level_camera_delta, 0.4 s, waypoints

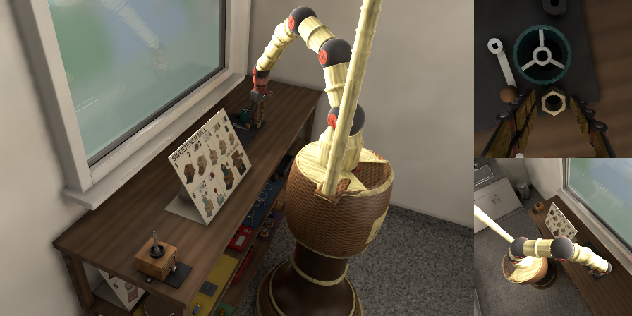R 144 959 1702, 0 100 0, 61 0 79, 54. Base. Camera 1823, 2 58 81, 100 -4 0

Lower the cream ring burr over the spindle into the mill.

R500500500500500500471 B500500500
